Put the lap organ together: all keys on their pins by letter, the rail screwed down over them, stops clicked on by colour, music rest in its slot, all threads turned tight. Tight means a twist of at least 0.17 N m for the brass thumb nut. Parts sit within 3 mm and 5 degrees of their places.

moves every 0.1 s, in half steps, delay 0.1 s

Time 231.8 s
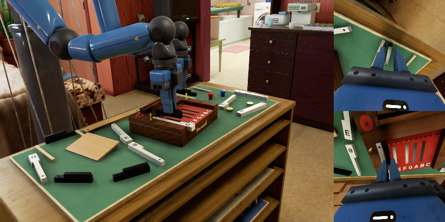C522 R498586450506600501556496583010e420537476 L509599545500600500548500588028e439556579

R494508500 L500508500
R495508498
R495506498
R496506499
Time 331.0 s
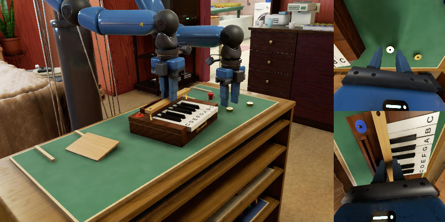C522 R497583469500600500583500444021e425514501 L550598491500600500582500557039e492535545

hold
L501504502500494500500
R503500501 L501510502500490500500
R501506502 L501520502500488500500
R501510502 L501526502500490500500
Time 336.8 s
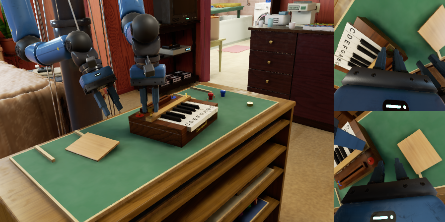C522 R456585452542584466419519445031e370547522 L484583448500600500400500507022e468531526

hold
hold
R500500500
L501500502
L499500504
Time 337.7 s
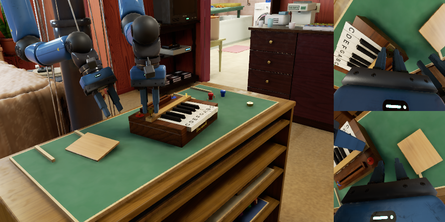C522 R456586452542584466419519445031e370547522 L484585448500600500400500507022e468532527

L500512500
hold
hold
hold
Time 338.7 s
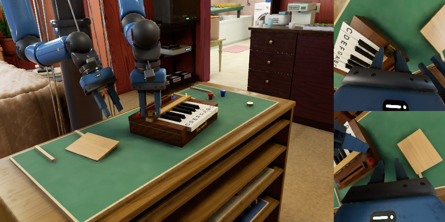C522 R456586452542584466419519445031e370547522 L484587449500600500400500507032e468532527

hold
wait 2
L500498500
L500488500
L500474500
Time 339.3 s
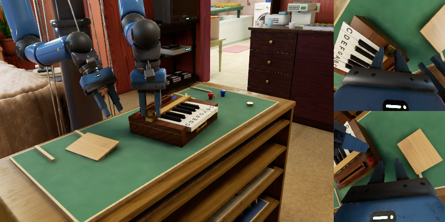C522 R456586452542584466419519445031e370547522 L484586449500600500400500507032e468532527

R500494500 L500470500
R500486500 L503476501
R506478500503500503500 L517488511500496500506
R516472498507502508500 L541496526500492500500
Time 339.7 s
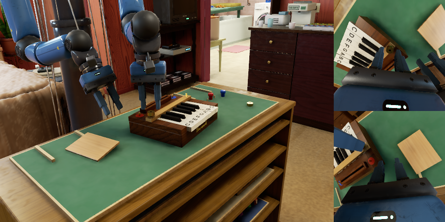C522 R456584452542584466418519445031e370547522 L484581449500600500400500507032e468531527

R540478494514502516500 L568500544500488500500
R567494491527504529500 L595500558500484500500
R579502489531506534500 L602502561500484500500
R575500490528506532500 L594502556502486499500
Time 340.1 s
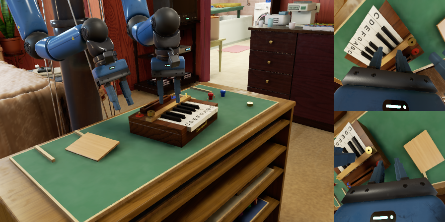C522 R467581450527594478415513450031e384543512 L501581459500600499400500497038e473534532

R565500492526506531500 L584500551502486499500
R555500493523506528500 L588498556500484500500
R545500495519504523500 L602498566500482500500
R529500498514502514500 L614498570500480500500
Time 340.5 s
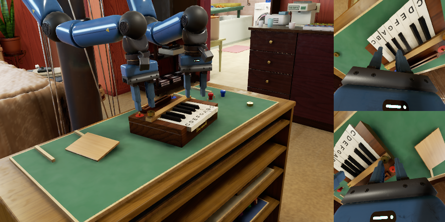C522 R481582448505600496411502455031e409526497 L521581471499600500401499485038e479536538

R513504500 L616500571502480499500
R503506501 L616502571501482497500
R498502501500500500500 L614504570499482498500
L611518569500480500500
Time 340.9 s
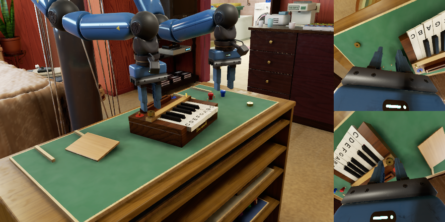C522 R484582448500600500410500455031e417517492 L547581487500600500404500471038e489535543

L611542567502480499500
L592560557501484497500
L565566541499490498500
R500500500 L538554523499494498500
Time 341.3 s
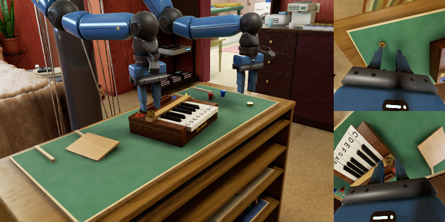C522 R483582448500600500410500455031e417517492 L568591501499600500409499458038e502530546

L513532508
L500512500
hold
L499500498
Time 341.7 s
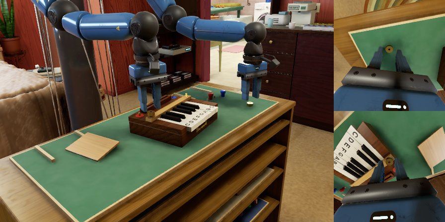C522 R483582448500600500410500455031e417517492 L572598503500600500410500457038e505528546

hold
hold
R500502500500502500500 L500502500
R500506500 L500506500500504500500
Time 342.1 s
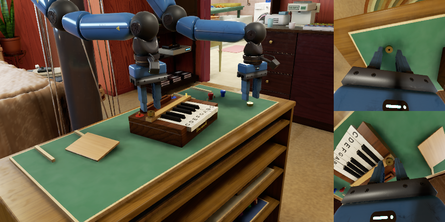C522 R484582448500600500410500456031e417517492 L572598502500600500410500457038e505527546

R500514500500504500500 L500514500500506500500
R501520502500504500469 L501526502500504500500
R499518503 L501528502500502500500
R500510500500502500500 L500520500500502500500
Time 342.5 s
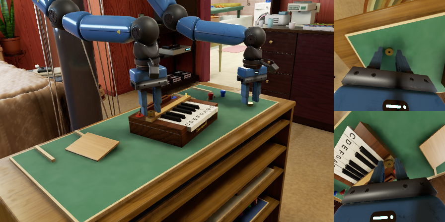C522 R484586448500600500409500458031e418516492 L572602503500600500409500460038e506527545

R500504500 L500510500
L500504500
hold
L500500500500500500462
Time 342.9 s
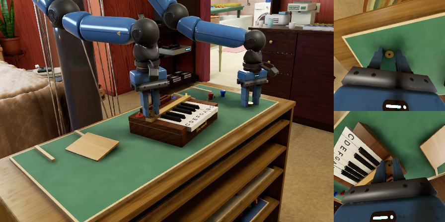C522 R484586448500600500409500459021e418516492 L572604503500600500408500460038e507526545

hold
hold
hold
hold
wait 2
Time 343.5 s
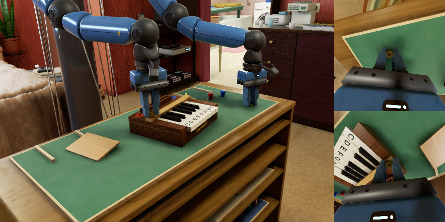C522 R484586448500600500409500459021e418516492 L572604503500600500408500460021e507526545

hold
hold
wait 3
L498492501
L496482499
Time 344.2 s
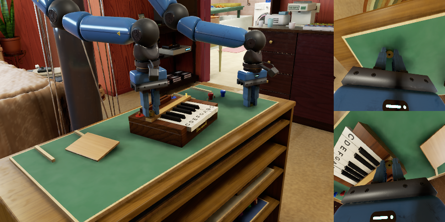C522 R484586448500600500409500459021e418516492 L572604503500600500408500460021e507526545

L486460496
L466436493500502500500
L434424487500504500500
L404426481501506502500
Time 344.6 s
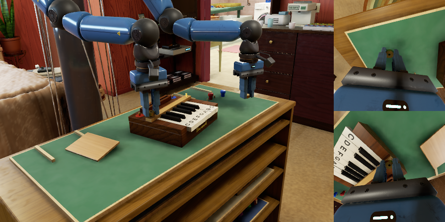C522 R484586448500600500409500459021e418516492 L566594501501600500408500461021e502530547

L381442476501508502500
L368462474501508502500
L364482474501508502500
L365494473501510502500
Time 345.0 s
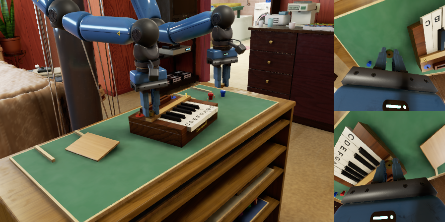C522 R484586448500600500409500459021e418516492 L540582496501600500406501466021e486539551

L377500476501508502500
L393502478501506502500
L427504485
L461506492501502502500
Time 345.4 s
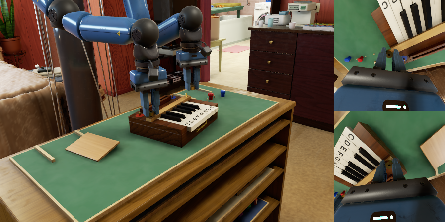C522 R484586448500600500409500459021e418516492 L515582491501600500404501472021e473543555

L484506497
hold
hold
L500500500
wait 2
L502500499
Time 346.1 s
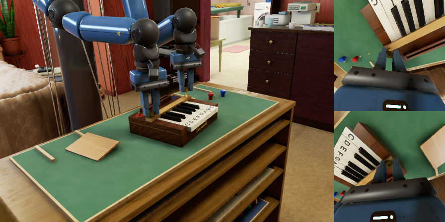C522 R484586448500600500409500459021e418516492 L512583490500600501404500472021e471544556

L503500497
L501506497
L500512500
L501514502
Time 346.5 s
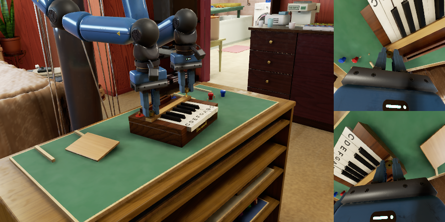C522 R484586448500600500409500459021e418516492 L512584490500600501404500472021e471544556

L500512500
L500508500
L500504500
hold
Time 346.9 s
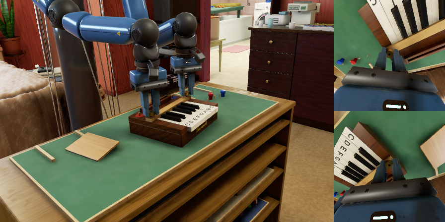C522 R484586448500600500409500459021e418516492 L512587490500600501404500472021e471544556

hold
R501502502500544500500 L500502500497550499500
R501502502500592500500 L500502500497600499500
R501502502500610500500 L500502500500616500500
R500502500500612500500 L500502500500616500500
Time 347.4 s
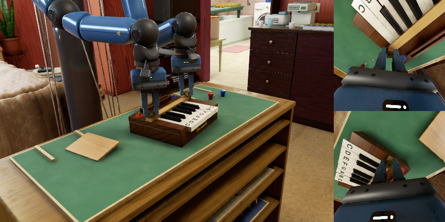C522 R484586448500600500400500491021e418516492 L512587490500600500400500508021e470544557

R500502500500612500500 L502502499500618500500
R500502500500614500500 L502502499500618500500
R500502500500612500500 L502502499499618498500
R500502500500612500500 L502502499499618498500
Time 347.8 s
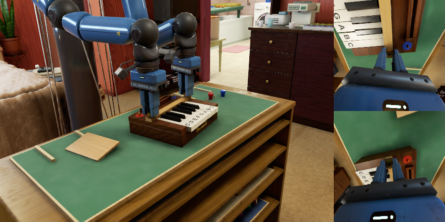C522 R483587448500600500428500569021e418516492 L512587490500600500443500582021e471544556

R500502500500612500500 L502502499499616498500
R502502499500612500500 L502502499499618498500
R502502499500612500500 L502502499499618498500
R502502499500612500500 L502502499500618500500
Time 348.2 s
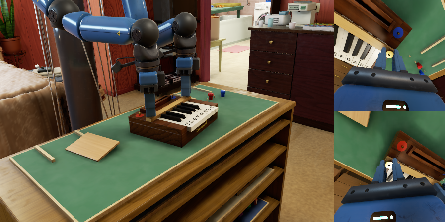C522 R483587448500600500503500600021e418516492 L512587490500600500528500596021e470544556

R502502499500612500500 L502502499500618500500
R502502499500612500500 L501502497500616500500
R502502499500612500500 L501502497500616500500
R502502499500612500500 L501502497499618498500
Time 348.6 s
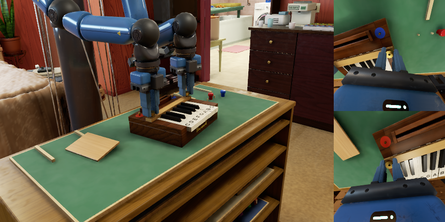C522 R483587448499600500577501564021e418516492 L512587490500600501592500539021e471544556

R502502499499612498500 L501502497499618498500
R500502500499612498500 L501502497500618500500
R500502500500612500500 L501502497500618500500
R500502500500612500500 L499502498498618501500
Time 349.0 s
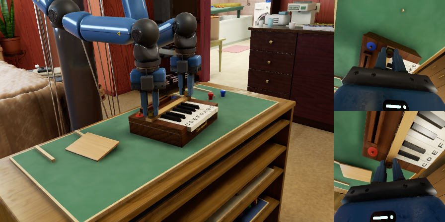C522 R484587448500600500599500484021e418516492 L512587490500600501588500453021e471544556

R500502500500612500500 L499502498498618501500
R500502500500612500500 L499502498499618498500
R500502500500612500500 L499502498499618498500
R500502500500612500500 L499502498500618500500
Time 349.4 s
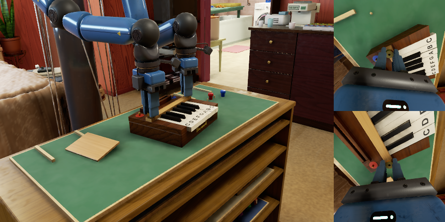C522 R484587448500600500554500416021e418516492 L513587490500600501519501402021e471544556

R500502500500612500500 L499502498500618500500
R500502500500604500510 L500502500498608501510
R500502500500564500508 L500502500500568500508
R500502500500522500500 L500502500500524500500
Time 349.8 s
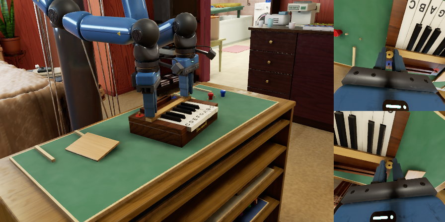C522 R484587448500600500475500403021e418516492 L513587490500600500438500422021e471544556

hold
hold
hold
hold
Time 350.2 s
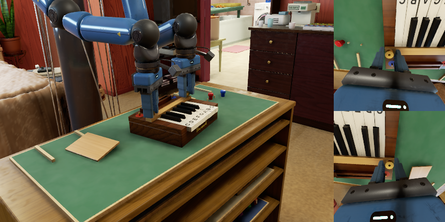C522 R484587448500600500465500406029e418516492 L513587490500600500430500429031e471544556

hold
hold
hold
R500500500500454500500 L500500500500454500500
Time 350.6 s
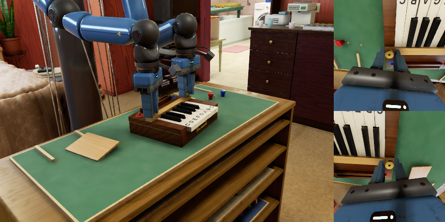C522 R484587448500600500466500406029e418516492 L513587490500600500430500429029e471544556

R500500500500406500500 L500500500500406500500
R500498500500390500500 L500500500500390500500
R498498501500388500500 L498500501500388500500
R498500501500388500500 L498498501500388500500
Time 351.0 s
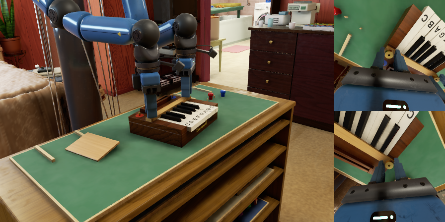C522 R484587448500600500530500405029e418516492 L513587490500600500488500401029e471544556

R500500500500388500500 L500498500500388500500
R500498500502388499500 L500500500501388502500
R500500500502388499500 L500500500501388502500
R500500500500388500500 L500500500500388500500
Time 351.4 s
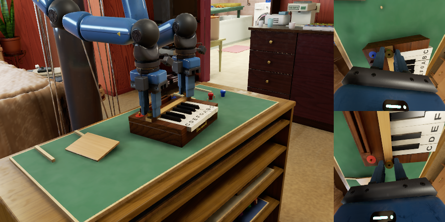C522 R484587448500600501591500460029e418516492 L512587490500600500567501425029e471544556

R500500500500388500500 L500500500500390500500
R498498501500388500500 L500498500500388500500
R498498501500390500500 L500498500500388500500
R500500500500388500500 L500500500500388500500
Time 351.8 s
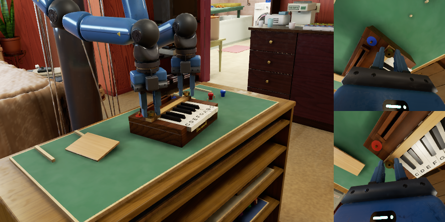C522 R483587448500600500591500542029e418516492 L513587490500600500600500500029e471544556

R500500500500388500500 L498500501500388500500
R500500500500388500500 L498500501500388500500
R501500502500388500500 L500500500500388500500
R501498502500388500500 L501500502498388501500
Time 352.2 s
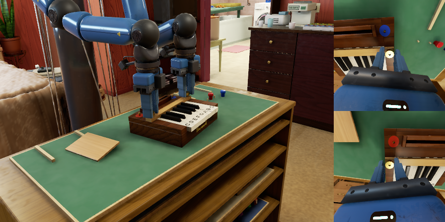C522 R484587448500600500529500596029e418516492 L512587490500600500566499575029e470544556

R500498500500388500500 L500498500498388501500
R500500500500388500500 L500498500501388502500
R500500500500388500500 L500500500501390502500
R500500500500388500500 L500500500500388500500
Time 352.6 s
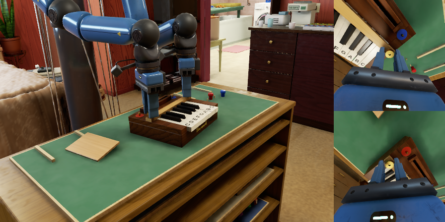C522 R484587448500600500448500585029e418516492 L513587490500600500488500599029e471544556

R498500501500390500500 L500500500500388500500
R498500501500390500500 L500498500500388500500
R500500500500388500500 L500498500500388500500
R500498500500388500500 L498500501500388500500
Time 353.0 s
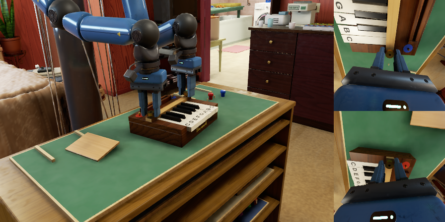C522 R483587448500600500402500518029e418516492 L513587490500600500417500556029e471544556

R500498500500396500472 L498500501500396500472
R500500500500434500500 L500500500500436500500
L500500500500478500500
hold
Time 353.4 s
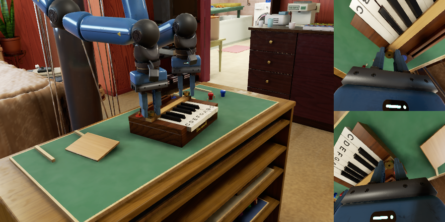C522 R484587448500600500409500458029e418516492 L512587490500600501400500500029e471544556

hold
hold
hold
hold
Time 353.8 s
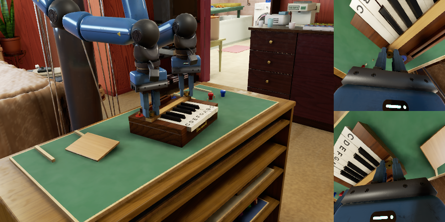C522 R484587448500600500409500458021e418516492 L512587490500600500400500500021e471544556

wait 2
R501500502500546500500 L501498502500546500500
R501500502500594500500 L501498502500594500500
R500500500500610500500 L501498502499610498500
R500500500500610500500 L500498500499612498500
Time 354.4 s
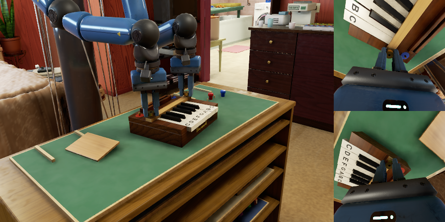C522 R484587448500600500400500492021e418516492 L512587490500600501406500533021e471544556

R500500500499612498500 L502498499500612500500
R501500502499612498500 L502498499500612500500
R501500502500612500500 L502498499499612498500
R501500502500612500500 L502498499499612498500
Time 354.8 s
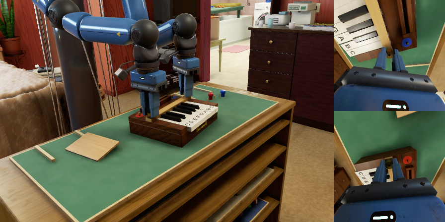C522 R483587448500600500427500569021e418516492 L512587490500600500462499593021e470544556

R503500501500612500500 L502498499500612500500
R502500499500612500500 L502498499500612500500
R502500499500612500500 L502498499497612499500
R502500499500612500500 L502500499497612499500
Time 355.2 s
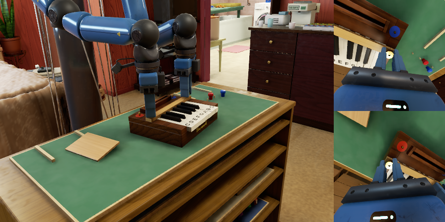C522 R483587448500600500503500600021e418516492 L512587490500600501544500590021e470544556

R502500499500612500500 L501500497500612500500
R502500499500612500500 L501500497500612500500
R502500499500612500500 L501500497500612500500
R502500499500612500500 L501500497499612498500
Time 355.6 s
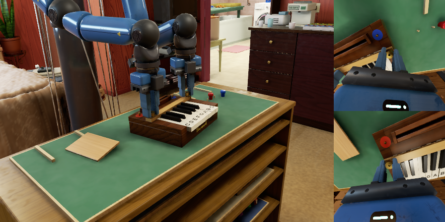C522 R483587448499600500577500564021e418516492 L512587490500600500597500526021e471544557

R502500499500612500500 L501500497497612499500
R502500499500612500500 L501500497500612500500
R502500499500612500500 L501500497500612500500
R499500498500612500500 L499500498498612501500
